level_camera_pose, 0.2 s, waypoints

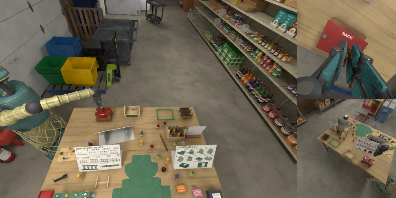R -499 1195 930, -1 100 0, -96 -1 -27, 11. Base. Camera 1518, 4 75 66, 100 -6 0
R375799482499600500404499473011 B500500500

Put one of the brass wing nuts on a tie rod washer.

R384807492499600500410499456000
